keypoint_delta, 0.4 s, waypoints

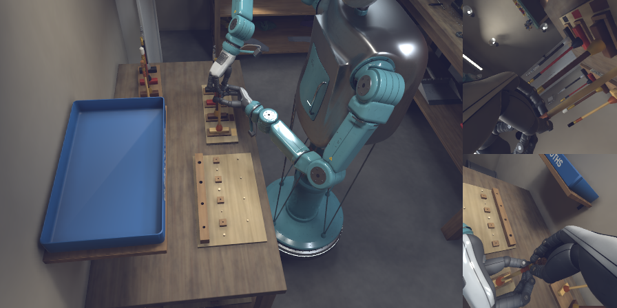R -6 858 1009, 1 100 1, -74 1 -67, 3, tips 15 39 123, 24 56 125, 6 59 125. L -12 901 1025, -99 0 16, -16 11 -98, 2, tips 11 -23 126, 20 -39 112, 5 -41 111. Base. Camera 1104, 3 77 63, 100 -4 0

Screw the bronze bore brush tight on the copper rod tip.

R498500499500500481497499517t501510496i499495498m501495498 L501500499501499505499500496t502478495i500509493m502508493 B500500500
